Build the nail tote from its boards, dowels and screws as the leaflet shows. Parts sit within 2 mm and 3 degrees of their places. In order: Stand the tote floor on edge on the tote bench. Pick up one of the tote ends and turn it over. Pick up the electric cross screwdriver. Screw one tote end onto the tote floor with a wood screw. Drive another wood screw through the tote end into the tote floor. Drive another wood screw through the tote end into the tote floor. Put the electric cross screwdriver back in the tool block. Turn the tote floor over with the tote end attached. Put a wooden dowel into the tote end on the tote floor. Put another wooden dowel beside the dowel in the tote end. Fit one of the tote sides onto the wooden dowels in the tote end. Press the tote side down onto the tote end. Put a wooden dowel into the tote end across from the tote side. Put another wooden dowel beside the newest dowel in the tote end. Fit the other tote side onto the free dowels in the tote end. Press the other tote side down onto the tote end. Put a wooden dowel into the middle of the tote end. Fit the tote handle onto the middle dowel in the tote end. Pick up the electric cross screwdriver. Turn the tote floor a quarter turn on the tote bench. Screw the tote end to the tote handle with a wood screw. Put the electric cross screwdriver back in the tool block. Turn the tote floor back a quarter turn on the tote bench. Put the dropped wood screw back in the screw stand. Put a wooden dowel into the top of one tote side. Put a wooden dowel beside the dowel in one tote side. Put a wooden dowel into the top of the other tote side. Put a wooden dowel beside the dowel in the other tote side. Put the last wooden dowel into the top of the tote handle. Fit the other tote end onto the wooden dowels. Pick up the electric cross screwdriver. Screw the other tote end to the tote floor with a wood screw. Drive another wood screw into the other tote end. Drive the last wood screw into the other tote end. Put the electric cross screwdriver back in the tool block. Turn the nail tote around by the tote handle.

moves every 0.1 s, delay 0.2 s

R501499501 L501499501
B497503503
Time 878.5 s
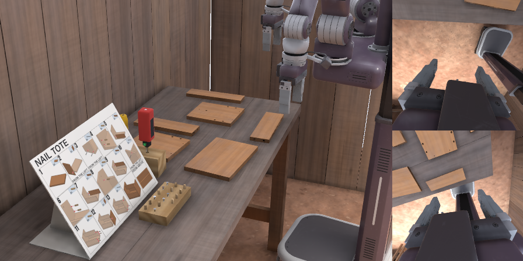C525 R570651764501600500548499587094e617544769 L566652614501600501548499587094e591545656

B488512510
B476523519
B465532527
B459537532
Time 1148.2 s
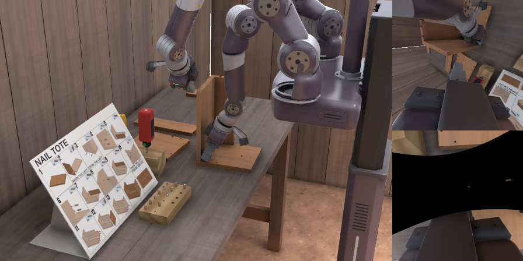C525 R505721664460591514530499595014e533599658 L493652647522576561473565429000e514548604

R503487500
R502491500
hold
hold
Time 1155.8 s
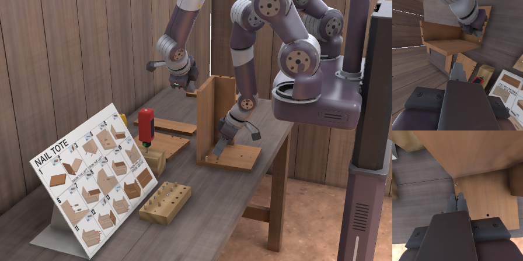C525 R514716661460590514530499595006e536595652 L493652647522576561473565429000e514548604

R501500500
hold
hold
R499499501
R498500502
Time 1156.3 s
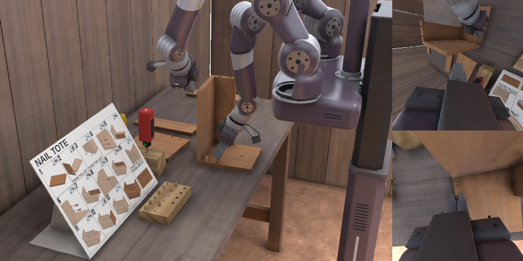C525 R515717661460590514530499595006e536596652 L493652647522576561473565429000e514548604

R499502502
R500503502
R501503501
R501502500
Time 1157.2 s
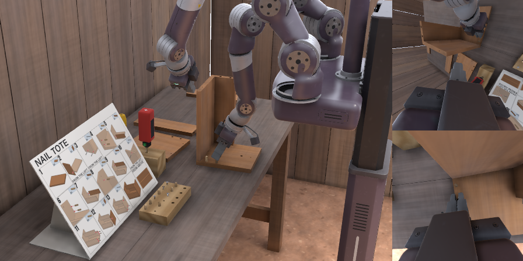C525 R514719661459590514530499595006e535597653 L493652647522576561473565429000e514548604

R501505501
R501506501
R501507501
hold
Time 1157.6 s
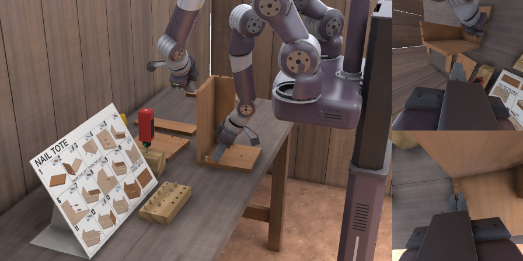C525 R514720661459590514530499595006e535598653 L493652647522576561473565429000e513548604

R501505501
R501503501
R501501501500500499510
R501501501500500499508
hold
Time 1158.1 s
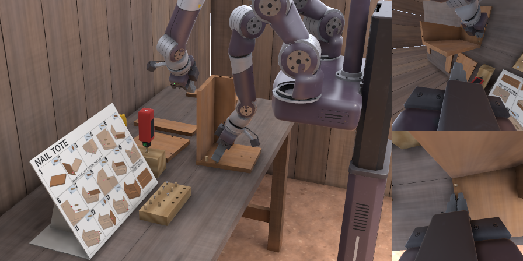C525 R514720661459590514530499595006e535599653 L493652647522576561473565429000e513548604

hold
R502498500
R503492500
R504487500499500500500
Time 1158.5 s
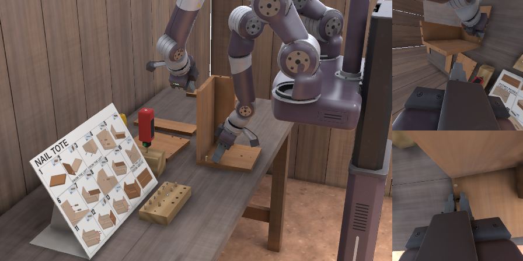C525 R514721662460591514530499595014e535599653 L493652647522576561473565429000e514548604

R503487500
R501491500
hold
hold
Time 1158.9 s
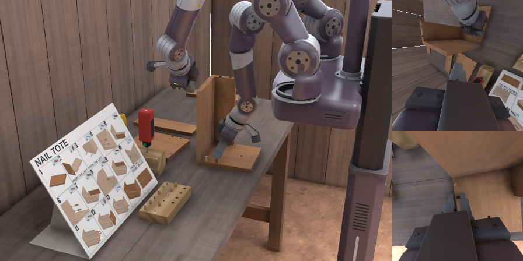C525 R515717661460591513530500595014e536594653 L493652647522576561473565429000e514548604

hold
R501499501500500501486
hold
R501499500500500500500
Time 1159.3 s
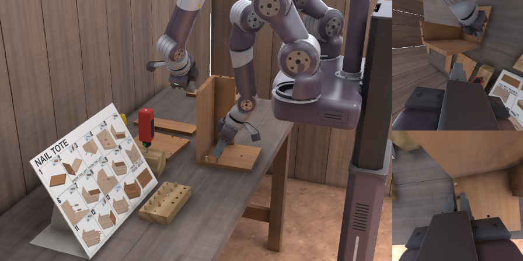C525 R514716661460591513530500595003e536594653 L493652647522576561473565429000e514548604

R501500500
R501502500
R501505501
R501506501
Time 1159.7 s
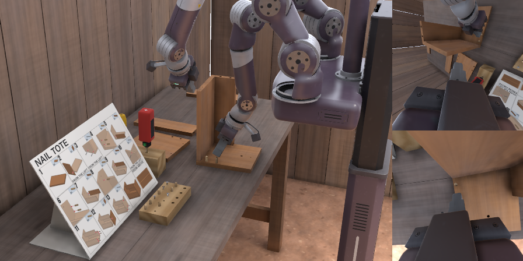C525 R514716661460591513530500595000e536595653 L493652647522576561473565429000e514548604

R501507500
R501507500
R501509500
R501510500
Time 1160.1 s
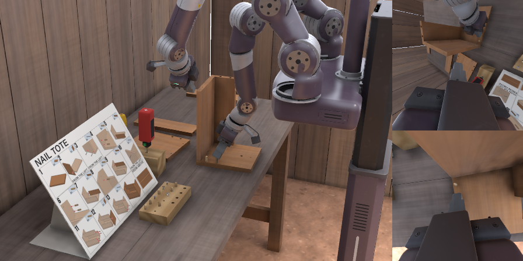C525 R514718662459590513530500595000e535597653 L493652647522576561473565429000e513548604

hold
hold
hold
hold
R501504501499500499510
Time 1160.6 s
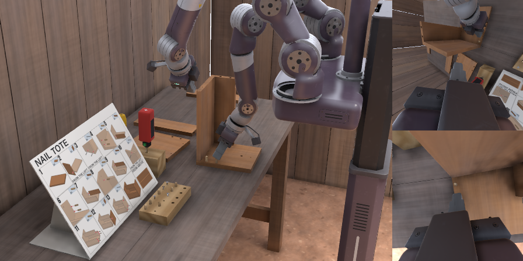C525 R514719661459590513530500595000e535597652 L493652647522576561473565429000e513548604

R501499501
R499487500
R501475500
R506477503500500499500
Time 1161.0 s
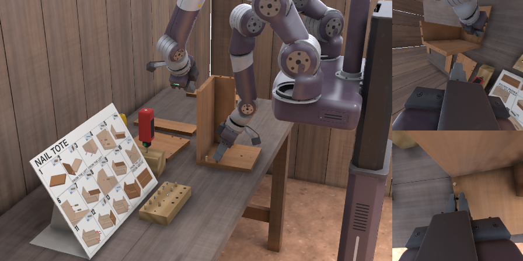C525 R514717661459591513530500595010e536595653 L492652647522576561473565429000e514548604

R511483507499501497507
R522491516498504493500
R535496524497506490509
R546498531494509487500
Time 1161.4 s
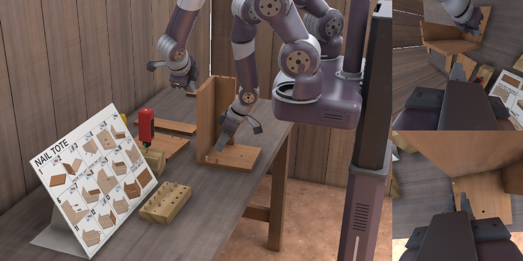C525 R519710664464593512532500595017e537587656 L493652646522576561473565429000e514548604

R552497534492512485510
R552494535491515484500
R550492536490517484514
R545490539492518484500
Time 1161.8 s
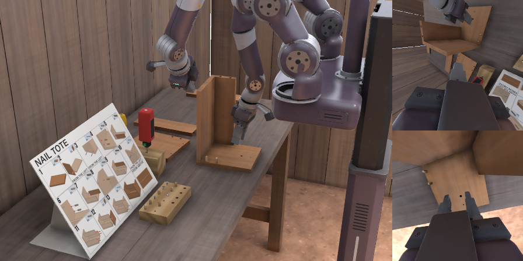C525 R538708678485599506548501588036e536583673 L493652647522576561473565429000e514548604

R539488544494517484517
R527487549494515486500
R513488552494511488516
R495491552495505491500e516492544
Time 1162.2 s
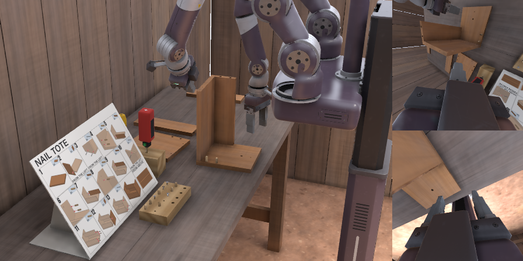C525 R553704696507600496567498574067e541577702 L493652647522576561473565429000e514548603

R479494549496499495509e510498530
R463497544496495498500e503504517 Le499500501
R459501544498491499500
R456504543499489501500
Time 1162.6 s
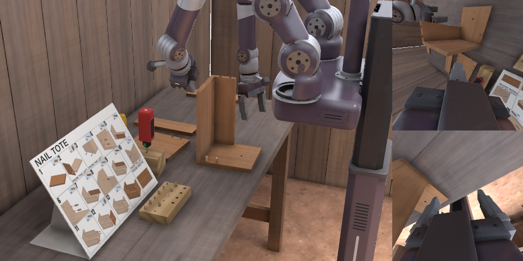C525 R546701717516598488568498574092e546576717 L493652647522576561473565429000e514548603

R454506541500489503500
R453507539501489504500
R451508537502490505500
R450509536503490506500
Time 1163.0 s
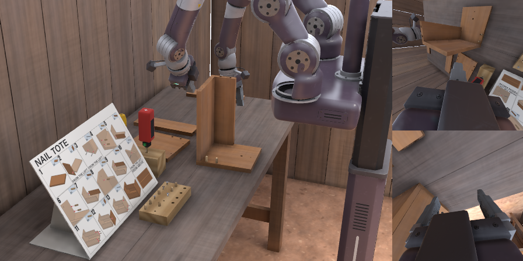C525 R527704734515598489555501583092e542584723 L493652647522576561473565429000e514547604

R449509536504491508500
R451509534505492509500
R455508532506493509500
R466505523505495507500
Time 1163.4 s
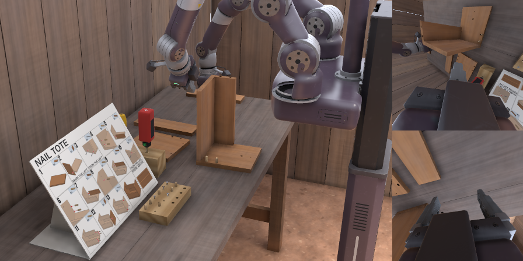C525 R506708748508600495544502590092e537597725 L493652647522576561473565429000e514547603

R477503515504497505500
R489501507
hold
R500499499 L501499499
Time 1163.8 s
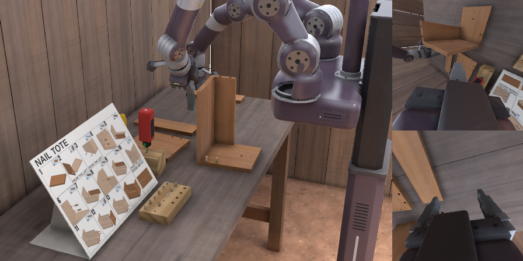C525 R495710756501600500539500592092e536604726 L493652647522576561473565429000e514547603

hold
R500499499500500501500
hold
B503503500
B511511500
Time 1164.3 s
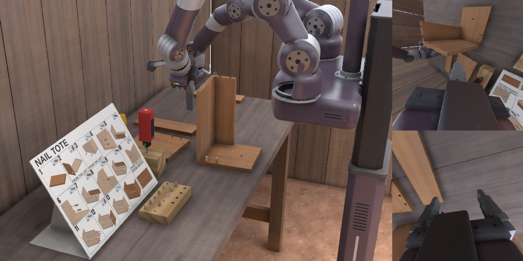C525 R495710756500600500539500592092e536604726 L493652647522576561473565429000e514547603

B522523500
B532533500
B537538499
R498500498 B537538499
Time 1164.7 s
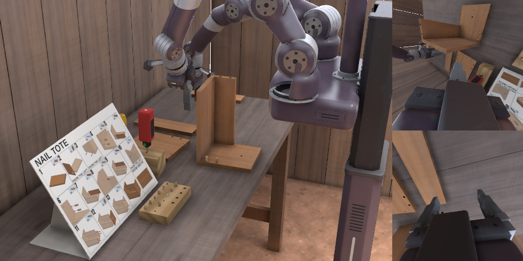C525 R488710752500600499539501592092e525604721 L486652644522577560472564429000e503548598

B532532500
B523523500
hold
hold
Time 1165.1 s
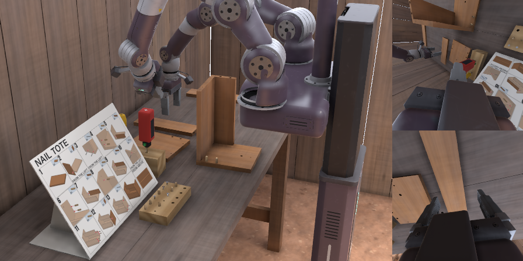C525 R467710743501600500539500592092e508604713 L465653634523576561473565429000e486547591

hold
hold
hold
hold
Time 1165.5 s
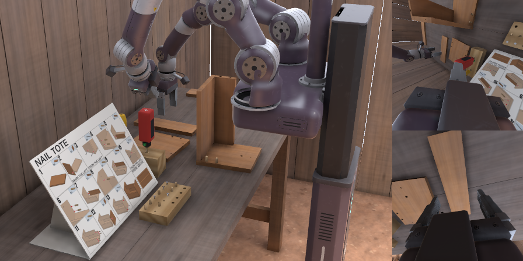C525 R468710743500600500540500592092e508604713 L466652634522577560472564429000e486547591

hold
hold
hold
hold
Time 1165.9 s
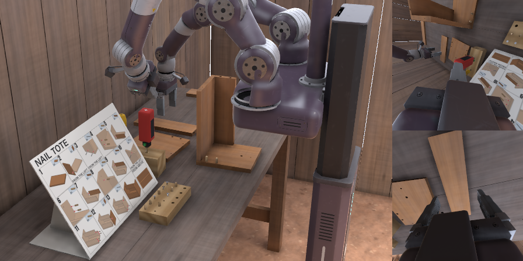C525 R467710743500600500539500592092e508604713 L464652634523576561473565429000e486547591

hold
R499500499
R499501499
R499503499
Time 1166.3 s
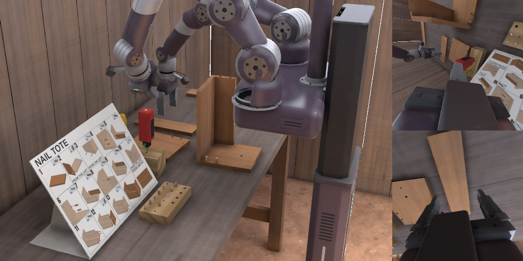C525 R467710743500600500539500592092e508604713 L465652634522576561472565429000e485547591

R499506499
R499507499
R499507499
hold
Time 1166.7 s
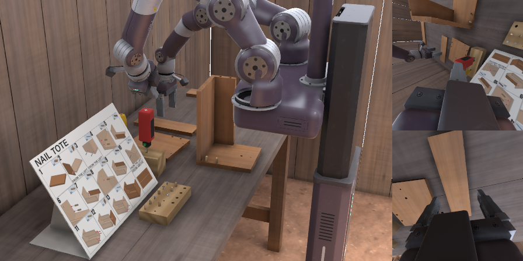C525 R466712743500600500539500592092e508607713 L465652634522576561472565429000e486547591

hold
hold
hold
hold
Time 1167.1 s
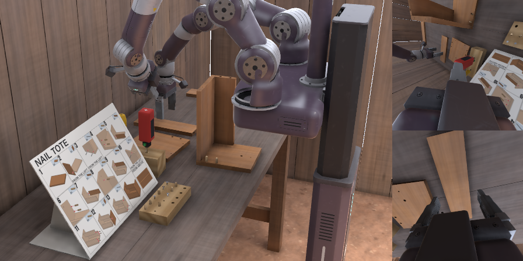C525 R466714743500600500539500592092e508609713 L465652634522576561472565429000e486547591

hold
hold
R500499498
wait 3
R501504499
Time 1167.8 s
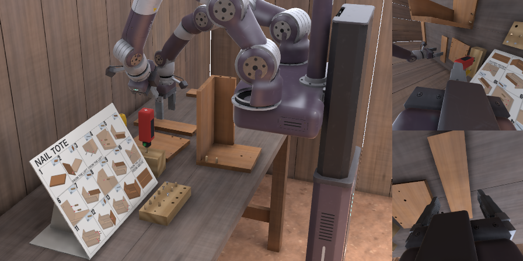C525 R466714742500600500539500592092e507609713 L465652634522576561472565429000e486547591

R501510499
R502518498
R501522498
R501523498
R501519499
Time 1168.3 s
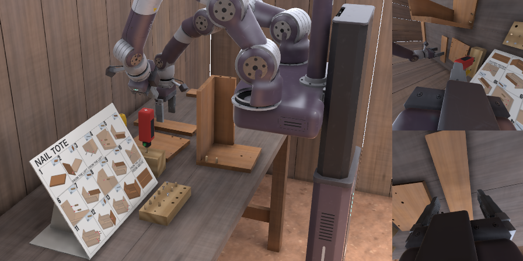C525 R466720742500600500539500592092e508616713 L465652634522576561472565429000e486547591

R501513499
R501508500
R501504500
hold
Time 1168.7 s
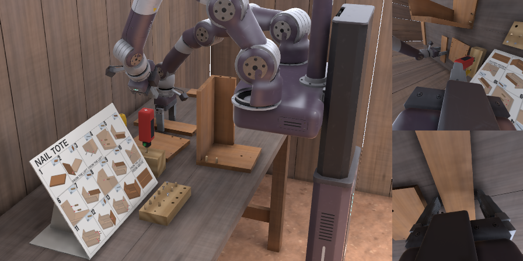C525 R466727742500600500539500592092e508623712 L465652634522576561472565429000e486547591

hold
hold
R501498499500500500460
R501498499500500500460
R501499499500500500460
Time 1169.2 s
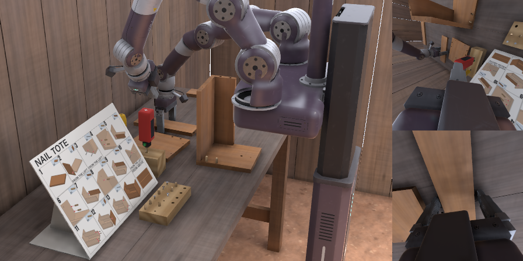C525 R466728742500600500539500592092e508624712 L465652634522576561472565429000e486547591

R501499499500500500490
R501499499501500500490
R501499499501500500490
hold
